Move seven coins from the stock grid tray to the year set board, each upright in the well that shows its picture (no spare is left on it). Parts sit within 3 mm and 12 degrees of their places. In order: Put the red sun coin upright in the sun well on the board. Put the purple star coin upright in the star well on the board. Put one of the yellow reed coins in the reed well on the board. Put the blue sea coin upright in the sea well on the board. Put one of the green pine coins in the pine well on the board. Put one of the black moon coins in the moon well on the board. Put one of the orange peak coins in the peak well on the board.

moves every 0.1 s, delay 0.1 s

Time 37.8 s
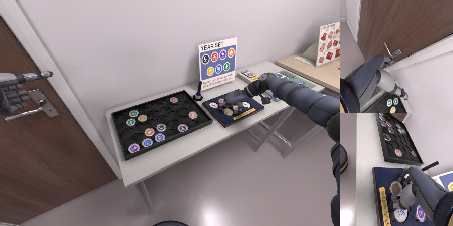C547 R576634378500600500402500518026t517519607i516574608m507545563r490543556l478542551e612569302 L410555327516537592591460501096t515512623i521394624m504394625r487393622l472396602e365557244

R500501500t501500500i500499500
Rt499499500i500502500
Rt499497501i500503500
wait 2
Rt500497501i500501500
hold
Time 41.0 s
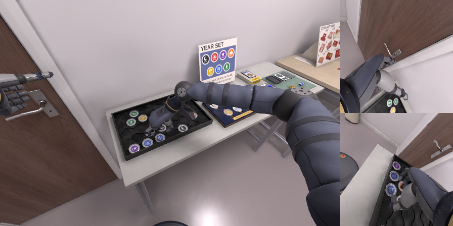C547 R490629339500600500405500468031t516515607i516579608m507543574r490540566l478539560e583566319 L410555327516537592591459501096t515512623i521394624m504394625r487393622l472396602e366557244

hold
hold
hold
hold
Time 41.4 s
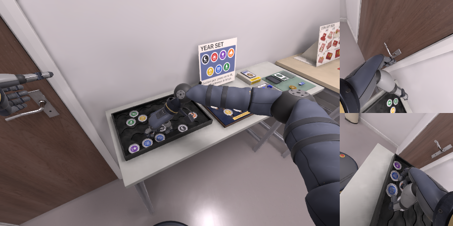C547 R490630339500600500405500468031t516515607i516579608m507543574r490540566l478539560e583567319 L410555327516537592591460501096t515512623i521394624m504394625r487393622l472396602e365557244

R501507500
R501514500
R501516499e498505500
R500513500
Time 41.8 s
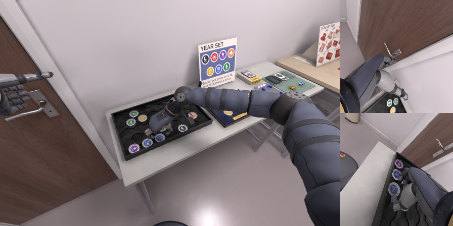C547 R490634339500600500405500468031t516515607i516579608m507543574r490540566l478539560e583569319 L410555327516537592591460501096t515512623i521394624m504394625r487393622l472396602e365557244

R500509500
R500506500
hold
Rt499500500
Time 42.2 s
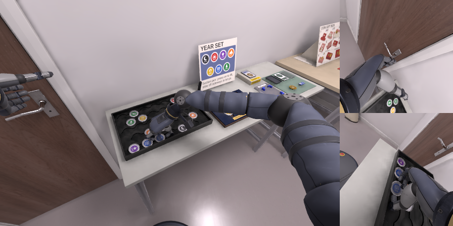C547 R490637339500600500405500468030t517515607i516579608m507543574r490540566l478539560e582570319 L410555327516537592591460501096t515512623i521394624m504394625r487393622l472396602e365557244

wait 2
Rt500505499i501495500
hold
Rt501505500i501495500
Rt501501500i500499500
